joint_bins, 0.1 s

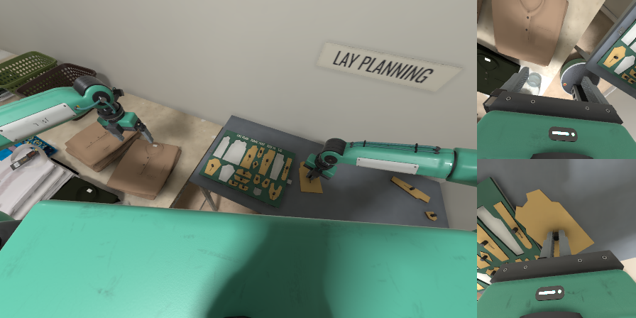R joints 75 59 -112 114 66 -62 95, 456 -305 77, 1 0 -100, -54 -84 0, 11. L joints 69 77 -77 113 -97 85 -144, 486 438 250, 0 0 -100, 0 -100 0, 110. Torso joints 821. Base. Camera 123 5 746, 52 4 -86, 7 -100 0

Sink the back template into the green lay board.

126 117 132 124 128 125 139 1 128 128 128 128 128 128 128 255 128 128 128 128
